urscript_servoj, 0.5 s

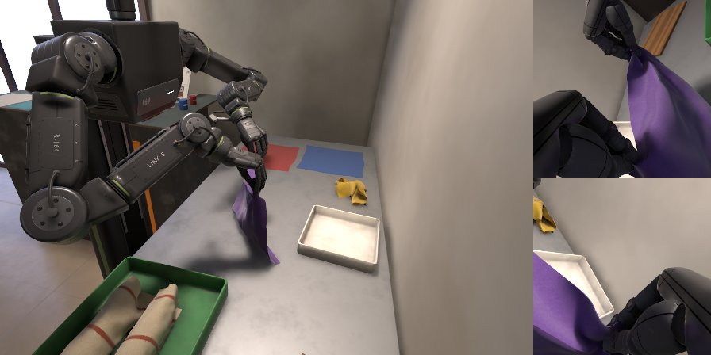R joints 17 42 -42 138 8 -74 38, 436 -112 1015, 30 0 -96, 89 37 28, 0, tips 13 33 106, 19 41 105, 5 42 107, -11 39 102, -23 40 92. L joints 54 46 -82 140 20 -69 45, 386 40 1015, 25 0 -97, -66 74 -17, 0, tips 9 -38 103, 17 -39 104, 4 -43 106, -11 -38 102, -23 -40 92. Torso joints 831. Base. Camera 613 -721 1383, -21 85 -48, 97 26 3
servoj([0.2933, 0.7275, -0.7384, 2.4039, 0.1386, -1.2982, 0.6545]) # right
rq_move(255) # right
set_thumb([0.013, 0.033, 0.106]) # right
set_index([0.019, 0.041, 0.105]) # right
set_middle([0.005, 0.042, 0.107]) # right
set_ring([-0.011, 0.039, 0.102]) # right
set_little([-0.023, 0.040, 0.092]) # right
servoj([0.9368, 0.8029, -1.4359, 2.4353, 0.3453, -1.1982, 0.7792]) # left
rq_move(255) # left
set_thumb([0.009, -0.038, 0.103]) # left
set_index([0.017, -0.039, 0.104]) # left
set_middle([0.004, -0.043, 0.106]) # left
set_ring([-0.011, -0.038, 0.102]) # left
set_little([-0.023, -0.040, 0.092]) # left
set_torso([0.831])
set_base([0.000, 0.000, 0.0000])

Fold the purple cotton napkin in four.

servoj([0.3936, 0.7340, -0.6750, 2.4302, 0.1948, -1.3253, 0.6173]) # right
rq_move(254) # right
set_thumb([0.015, 0.063, 0.092]) # right
set_index([0.015, 0.025, 0.098]) # right
set_middle([0.004, 0.032, 0.101]) # right
set_ring([-0.011, 0.038, 0.102]) # right
set_little([-0.024, 0.041, 0.092]) # right
servoj([1.0480, 0.7693, -1.3343, 2.3682, 0.4302, -1.2224, 0.7621]) # left
set_thumb([0.016, -0.059, 0.093]) # left
set_index([0.016, -0.026, 0.098]) # left
set_middle([0.003, -0.034, 0.102]) # left
set_ring([-0.011, -0.039, 0.102]) # left
set_little([-0.023, -0.041, 0.092]) # left
set_base([0.000, 0.000, -0.0001])
